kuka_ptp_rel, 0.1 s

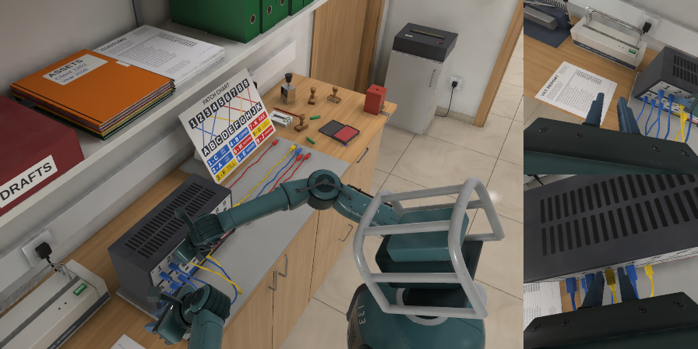R joints 105 -3 -108 58 -96 67 64, 633 53 164, 52 1 -85, 2 -100 0, 25. L joints 138 56 -125 123 -110 71 81, 506 272 256, 69 16 -70, 23 -97 0, 25. Torso joints 403. Base. Camera 13 575 1150, 42 -62 -66, -83 -56 0

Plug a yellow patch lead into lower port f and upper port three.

R: PTP_REL {A1 0.16, A2 0.04, A3 0.07, A4 0.16, A5 0.05, A6 0.12, A7 0.07}
